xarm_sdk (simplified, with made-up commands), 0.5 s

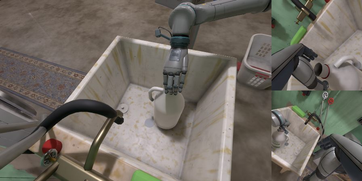R 432 0 666, 0 0 -100, 92 39 0, 93, tips 15 -10 122, 21 103 119, 4 105 123, -13 105 119, -28 101 98. L 553 338 351, 0 18 -98, -93 -37 -7, 76, tips 15 -2 122, 21 -93 122, 4 -93 123, -12 -94 120, -28 -93 103. Camera 844 496 780, -33 -45 -83, -71 70 -10
right.set_servo_cartesian([432.4, 0.3, 666.0, -180.0, 0.0, 113.1])
right.set_gripper_position(850)
right.move_thumb(14.8, -9.7, 122.0)
right.move_index(21.3, 103.4, 119.1)
right.move_middle(3.9, 105.1, 122.9)
right.move_ring(-12.6, 105.4, 119.5)
right.move_little(-28.4, 101.5, 98.4)
left.set_servo_cartesian([552.6, 338.5, 350.6, -176.1, 9.8, -67.4])
left.set_gripper_position(695)
left.move_thumb(15.1, -1.8, 122.3)
left.move_index(21.3, -92.9, 122.1)
left.move_middle(4.0, -92.9, 122.9)
left.move_ring(-12.4, -93.9, 119.8)
left.move_little(-28.2, -93.3, 102.6)

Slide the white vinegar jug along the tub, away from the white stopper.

right.set_servo_cartesian([432.4, 0.2, 666.0, -180.0, 0.0, 113.1])
left.set_servo_cartesian([551.8, 343.6, 322.9, -176.1, 9.8, -67.4])
left.set_gripper_position(698)
left.move_thumb(15.3, -1.7, 122.3)
left.move_index(21.2, -93.3, 122.2)
left.move_middle(4.1, -93.5, 122.9)
left.move_ring(-12.5, -93.4, 119.8)
left.move_little(-28.3, -93.4, 103.1)
